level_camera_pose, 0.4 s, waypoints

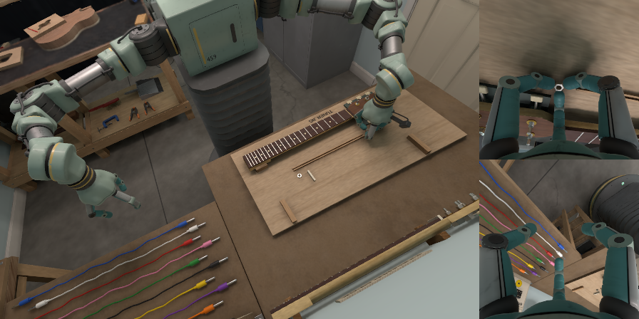R -446 575 243, 0 100 0, 70 0 71, 80, tips 0 -48 147, 42 24 147, -42 24 147. L 356 725 523, 0 100 0, -37 0 -93, 16, tips 0 16 132, 14 -8 132, -14 -8 132. Base. Camera 739, -14 84 52, 99 16 0
R389644311500600500570500571080t500500500i500500500m500500500 L589681381500600500463500407016t500500500i500500500m500500500 B500500500

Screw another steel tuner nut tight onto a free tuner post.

L589682381500600500463500407000t500494500i495503501m505503501
